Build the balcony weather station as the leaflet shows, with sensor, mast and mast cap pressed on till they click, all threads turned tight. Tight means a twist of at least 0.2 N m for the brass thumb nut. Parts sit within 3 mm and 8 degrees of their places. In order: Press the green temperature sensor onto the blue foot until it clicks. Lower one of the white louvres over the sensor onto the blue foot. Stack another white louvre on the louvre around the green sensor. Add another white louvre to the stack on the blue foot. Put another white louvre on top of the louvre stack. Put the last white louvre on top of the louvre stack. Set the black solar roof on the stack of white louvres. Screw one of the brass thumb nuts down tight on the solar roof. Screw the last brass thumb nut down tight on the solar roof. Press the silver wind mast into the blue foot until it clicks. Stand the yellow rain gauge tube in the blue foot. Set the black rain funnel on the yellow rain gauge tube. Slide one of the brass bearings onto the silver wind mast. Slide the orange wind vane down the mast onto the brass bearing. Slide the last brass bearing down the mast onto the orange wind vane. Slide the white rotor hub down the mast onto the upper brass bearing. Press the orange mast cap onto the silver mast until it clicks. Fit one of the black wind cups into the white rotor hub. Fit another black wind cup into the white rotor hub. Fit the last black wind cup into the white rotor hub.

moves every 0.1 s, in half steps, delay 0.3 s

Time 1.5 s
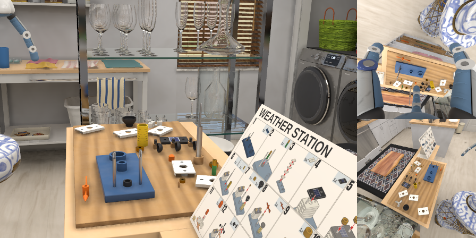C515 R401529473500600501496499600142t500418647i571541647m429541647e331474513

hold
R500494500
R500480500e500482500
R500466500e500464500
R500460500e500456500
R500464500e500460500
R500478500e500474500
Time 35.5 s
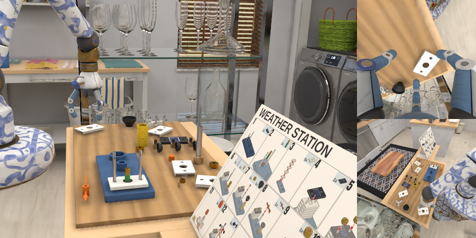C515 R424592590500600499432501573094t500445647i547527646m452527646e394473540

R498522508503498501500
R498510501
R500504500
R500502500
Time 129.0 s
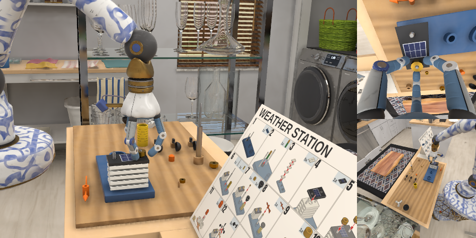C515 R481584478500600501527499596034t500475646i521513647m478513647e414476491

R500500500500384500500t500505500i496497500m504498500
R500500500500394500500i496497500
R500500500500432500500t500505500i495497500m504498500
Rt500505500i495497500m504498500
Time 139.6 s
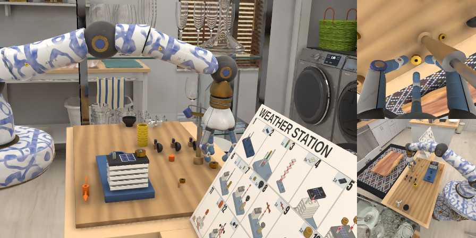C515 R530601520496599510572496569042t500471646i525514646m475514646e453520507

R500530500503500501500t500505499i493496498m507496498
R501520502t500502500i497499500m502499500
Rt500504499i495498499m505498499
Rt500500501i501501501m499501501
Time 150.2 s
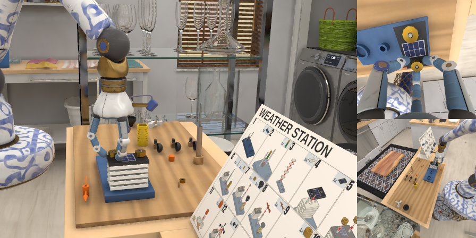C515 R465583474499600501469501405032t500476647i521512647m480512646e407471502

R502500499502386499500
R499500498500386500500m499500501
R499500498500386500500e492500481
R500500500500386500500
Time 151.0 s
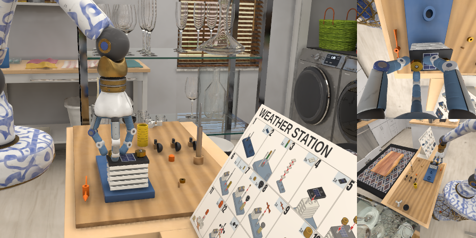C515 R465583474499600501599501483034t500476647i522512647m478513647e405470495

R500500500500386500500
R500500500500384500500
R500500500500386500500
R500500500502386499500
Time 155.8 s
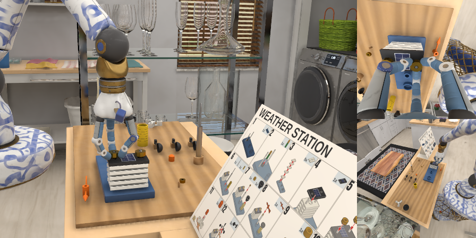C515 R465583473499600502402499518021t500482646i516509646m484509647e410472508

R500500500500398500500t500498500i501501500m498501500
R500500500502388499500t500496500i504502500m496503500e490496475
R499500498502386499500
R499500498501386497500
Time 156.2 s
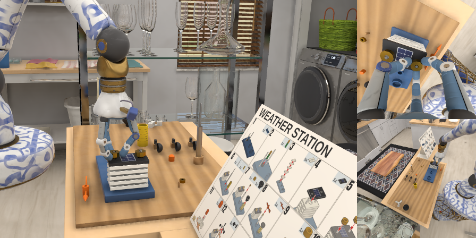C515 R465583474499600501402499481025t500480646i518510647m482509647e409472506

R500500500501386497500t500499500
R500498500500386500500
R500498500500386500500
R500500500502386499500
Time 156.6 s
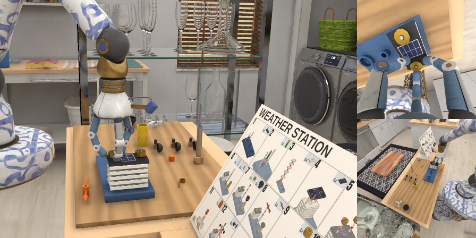C515 R465583474499600501450501413033t500476647i521512647m479512647e407471502

R500500500502386499500
R502500499500386500500
R502500499500386500500
R500500500500386500500
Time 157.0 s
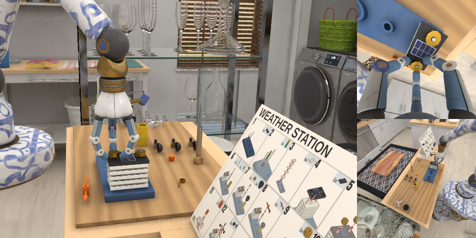C515 R465583474499600501532502405034t500475646i522512647m478512647e406471499

R499500498500386500500
R500500500500386500500
R500500500500386500500
R500500500502384499500
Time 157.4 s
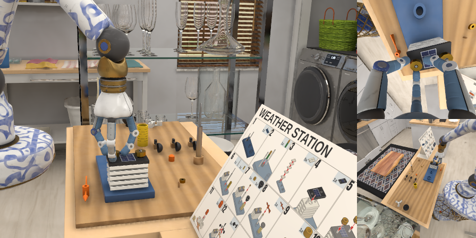C515 R465583474499600501593501463034t500475646i522512647m478512647e405470496

R500500500502386499500
R500500500500384500500e494502480
R500500500500384500500
R500500500500386500500
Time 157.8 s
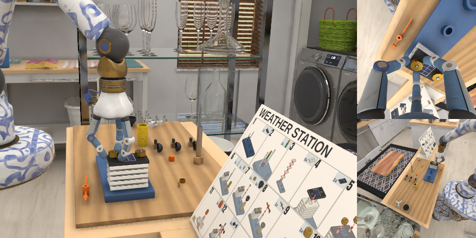C515 R465583474500600501589500546034t500475646i522512647m478512647e404470494

R500500500500386500500
R500498500500386500500
R499498498500386500500t500503500i497498500m503498500
R499500498500386500500t500505500i495497500m505497500
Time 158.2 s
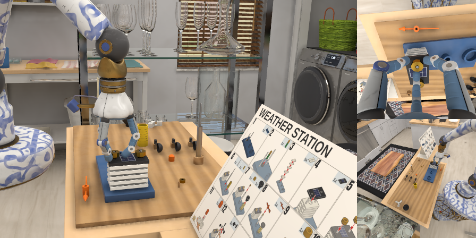C515 R465584474499600502523498597034t500475646i522512647m478512647e403471490

R500500500500394500500m505497500
R500500500502434499500t500505500i495497500m506497500
R500500500500474500500t500505500i495497500m501500499
R500500500500496500500t500502500i495497500
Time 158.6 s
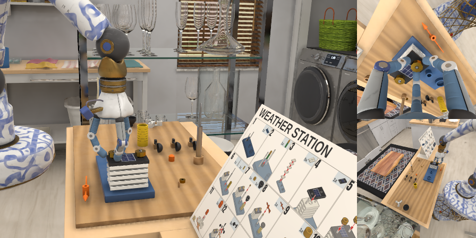C515 R465583474499600501441498581029t500478647i519511647m480511647e402471487

Rt500504498i494497497m509496496
R500500500500510500500t500507496i489494494m515493494
R500500500500550500500t500509496i488493493m516492493
R500500500500594500500
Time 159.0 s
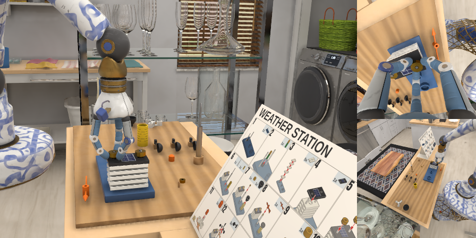C515 R465583474499600501420498560023t500482647i516509648m481510647e402471485

R500500500500616500500t500509496i487495493m514491493
R500500500500620500500t500510495i484495491m515490492
R500498500498620501500t500511495i482494491m516489491
R500498500498620501500t500511494i481493490m517488490
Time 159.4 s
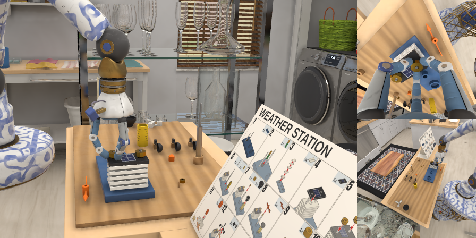C515 R465583474499600502446498584020t500483646i516507647m484510647e402471487

R502498499500618500500
R502498499500620500500i481494490
R502498499498618501500
R502498499498620501500
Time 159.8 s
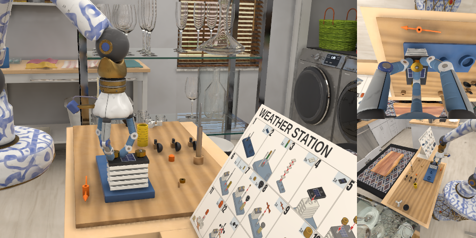C515 R465584474499600502532499595020t500483646i516507647m484510647e403471491

R502498499500620500500m516488491
R502498499500620500500
R501498497500620500500
R501498497500620500500
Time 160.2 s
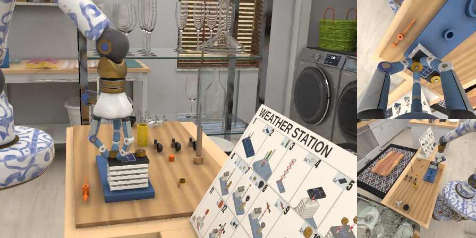C515 R465584474499600501594501534020t500483646i516507647m484509647e404471494

R501498497498620501500i481496490m515489491
R501498497499620503500
R501498497500620500500
R498498497500620500500
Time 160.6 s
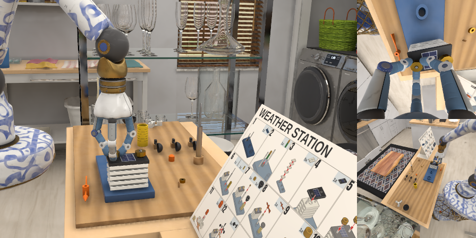C515 R465584474500600502585501448020t500482646i516507646m484509647e405471497

R499498498500620500500
R499498498498618501500
R497498499498620501500
R497498499500620500500e504500509
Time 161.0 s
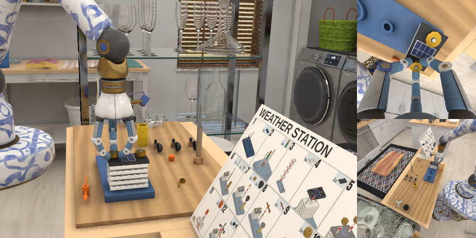C515 R466584474499600502512502401020t500482646i515507646m483508647e407471500

R497498499501620502500
R497498499501620502500
R498498501498620501500
R498498501498612501500
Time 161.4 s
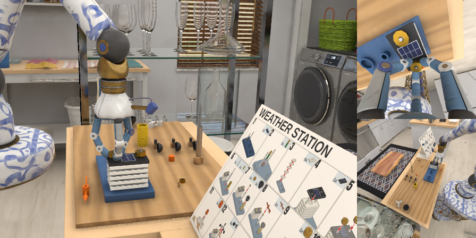C515 R466584473499600501430501428020t500482646i515508646m483508647e408471503

R499498503498570501500
R499498503500526500500
hold
hold
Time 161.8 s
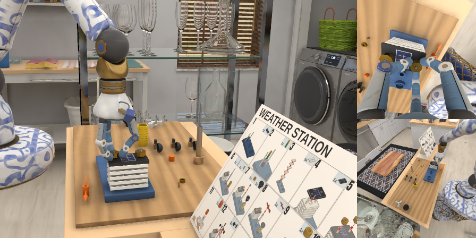C515 R465584473500600502400499508020t500482646i515508646m483508647e410472507

R499498503501494502500t500509496i487496494m513492493
R499498503500488500500t500503499i495499498m505497498
R499498503500470500500t500499500i501500500m499500500
R499498503500448500500t500499500i501500500m499501500
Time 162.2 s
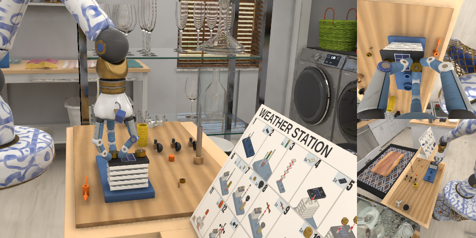C515 R465584473500600502402499520020t500482646i515508646m483508647e410472507

R499500503500420500500t500499500i501501500m498501500
R500500500500396500500t500498500i501501500m498502500
R499498498502386499500t500496499i503501499m497502500
R500498500501384497500
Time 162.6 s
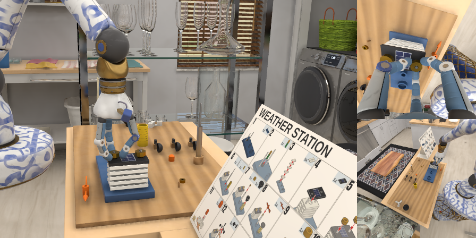C515 R465584474499600502400499498024t500480646i517509647m481508647e410472507

R500500500501386497500t500499500i503501499m497502500
R500500500500386500500t500499501m499502500
R499500498500386500500i502501501
R499500498502384499500i501501501
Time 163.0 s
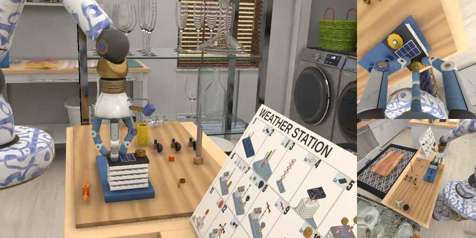C515 R465584474499600502432501426030t500477646i519511646m479510647e408471503

R500498500502386499500
R500498500500386500500t500499500
R500500500500386500500
R500500500500386500500
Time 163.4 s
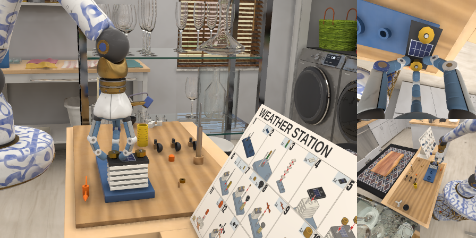C515 R465584474499600502512502401033t500476646i522512646m478512647e407471500

R502500499502386499500
R499500498502386499500e492500478
R499500498500386500500
R500500500500384500500
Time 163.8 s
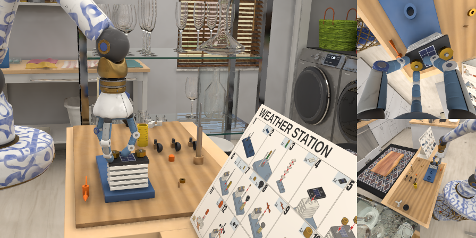C515 R465584474499600501583501444034t500475646i522512647m478512647e406470497

R501500502500384500500
R500500500500386500500
R499500498500388500500
R500500500500386500500
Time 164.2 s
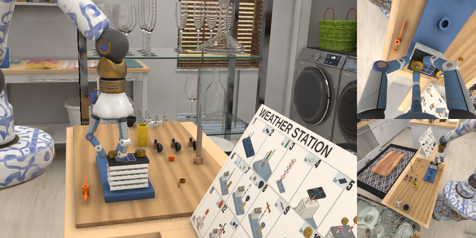C515 R465584474499600501596500527034t500475646i522512647m478512647e404470494

R500500500500384500500
R500500500500386500500
R500500500500388500500
R500500500502386499500t500502500i497499500m504499499
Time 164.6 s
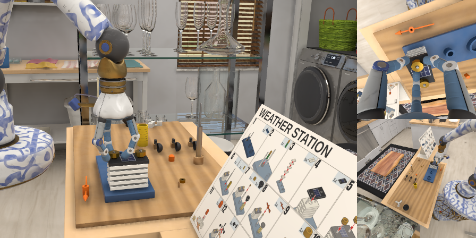C515 R465584473499600501543499590034t500475646i522512647m478512647e403471491

R500500500502386499500t500505500i496498500m506497499
R500500500500394500500i496497500m505497500e492504478
R500500500500432500500t500505500i496497500m504498500
R499498498500476500500t500505500i496497500m500501500
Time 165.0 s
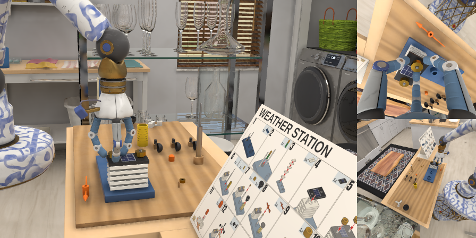C515 R465584474499600502460498592033t500475646i521512647m478512647e402471488

Rt500505500i495498500
Rt500502499i497499498m505498498
R498500501500508500500t500505497i493496496m511495496
R498500501500550500500t500508495i489493493m515492493
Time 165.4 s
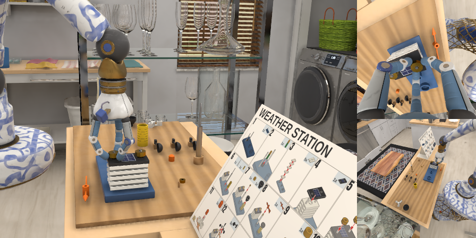C515 R465584474499600502420498560024t500481647i517509647m481510647e401471485

R500500500500596500500t500509496
R500498500500616500500i487495494
R500498500500618500500t500510496i486494493m514491493
R500498500498620501500t500512495i484493492m515490492
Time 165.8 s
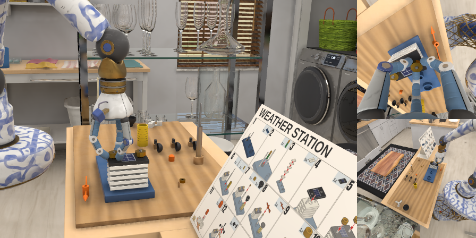C515 R465584474499600502430498572021t500482646i516508646m483509647e402471485

R500498500498620501500t500512494i483493491m516489491
R500498500500620500500
R500498500500620500500i482493491
R502498499500620500500
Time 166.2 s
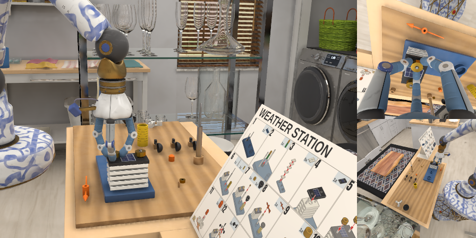C515 R465584474499600501511499599020t500483646i516508646m483509646e403471489

R502498499500620500500
R502498499500620500500
R502498499500620500500
R502498499498620501500
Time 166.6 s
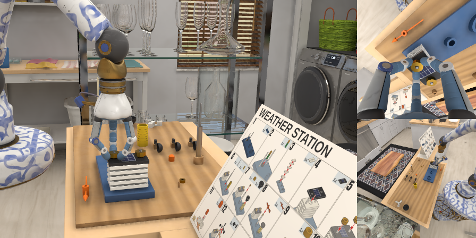C515 R465584474499600502584500554020t500483646i516508646m484509646e404471493

R502498499498620501500m515491492
R501498497500620500500
R501498497500620500500
R499498498500620500500
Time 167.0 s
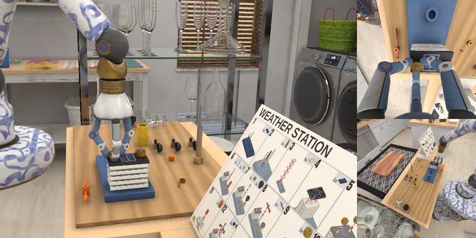C515 R465584474499600501595501468020t500482646i516508646m484508646e405471496

R499498498500620500500
R499498498498620501500
R499498498499620503500
R499498498501620502500
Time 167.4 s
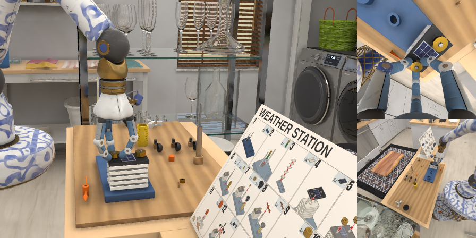C515 R465584474499600502534502406020t500482646i516508646m483508646e407471499

R499498498500618500500
R497498499498618501500
R497498499498620501500
R498498501499620503500
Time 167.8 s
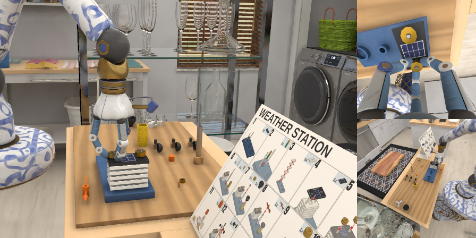C515 R465584474499600502447501415020t500482646i516508646m483508646e408471502

R498498501499612503500
R498498501500570500500
R498498501500526500500
hold
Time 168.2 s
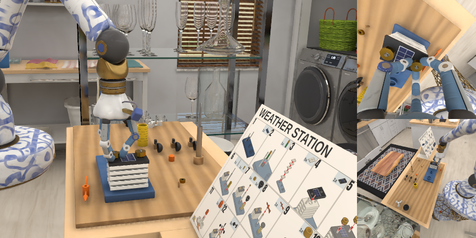C515 R465584473499600502401499488020t500482646i516508646m483508646e410472507

hold
R498498501500494500500t500510496i487495494m512494495
R498498501500488500500t500503498i495498498m504498498
R498498501500470500500t500499500i501500500m500501500
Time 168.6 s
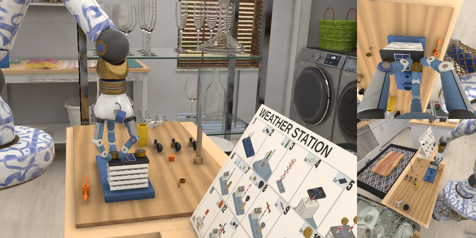C515 R465584473499600502402499520020t500482646i516508646m483508646e411472508

R498498501500448500500t500499500i501500500m499501500
R500498500500420500500t500499500i502501500m499501500
R500500500502398499500t500498500m498502500
R500500500502388499500t500496500i504502500m497503500e489496474
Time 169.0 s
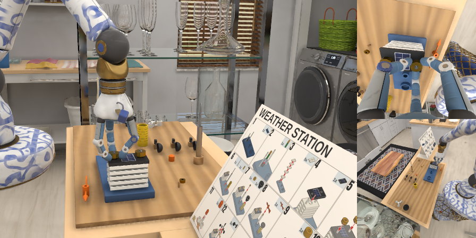C515 R465584473499600501400499509023t500481646i516509647m482508647e410472508

R500500500501386497500t500495500i504502500
R499498498501384497500t500497500m498502500
R500498500500386500500m499502500
R500500500500388500500
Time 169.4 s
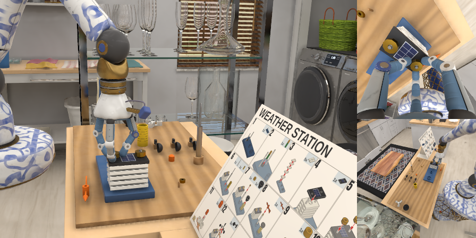C515 R465584474499600502418500443028t500478646i519510647m480510647e409471504

R502500499502386499500i500501500
R500500500502384499500
R500500500500386500500
R500500500500384500500
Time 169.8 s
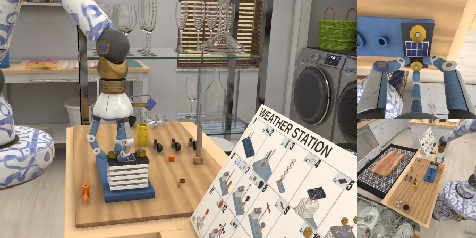C515 R465584474499600501490501401034t500475647i522512647m478512647e407471500

R500498500502386499500
R499498498502388499500
R499500498500384500500
R500500500500386500500
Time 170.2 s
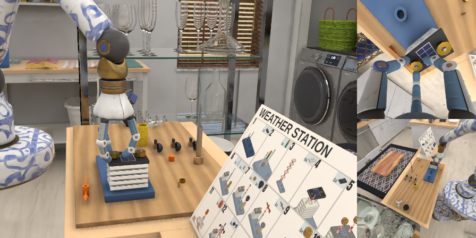C515 R465584474499600501569502428035t500475647i522513647m478513647e406471497

R500500500500384500500
R500500500500386500500
R500500500500386500500
R502500499500386500500
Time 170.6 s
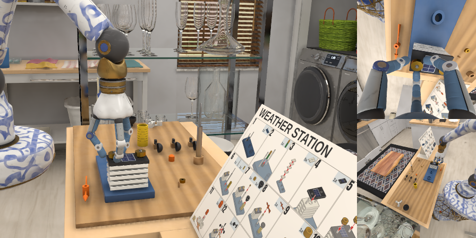C515 R465584473499600501600501505035t500475647i522513647m478513647e405471495

R500500500500386500500e494502477
R500500500500386500500
R500500500502386499500
R500500500502386499500
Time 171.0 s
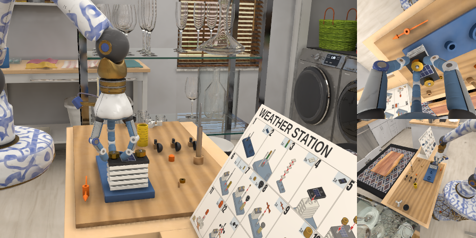C515 R465584473499600501561500579035t500475647i522513647m478513647e404471492

R500500500500386500500t500503500i497498500m503498500
R500500500500384500500t500505500i495497500m505497500
R500500500500394500500t500505500m505497500
R500500500500432500500t500505500i495497500m505497500
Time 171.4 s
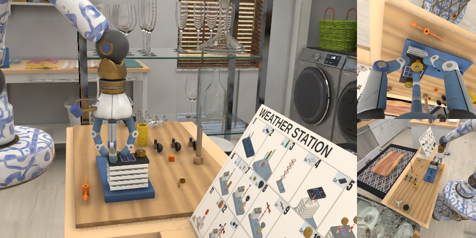C515 R465584474500600502481498598035t500475647i522513647m478513647e402471488

Rt500505500i495497499m502500499
Rt500505500i499499499
Rt500502499i495497498m507499498
R500500500500508500500t500507496i488492494m515494494
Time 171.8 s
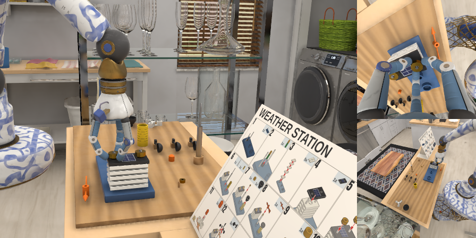C515 R465584474499600502421498561025t500481647i517510647m481509647e402472485

R498500501500544500500t500512493i481488489m521489489
R499500498500584500500t500514493i480488488m522488488
R499498498500604500500m520488488
R499498498500606500500
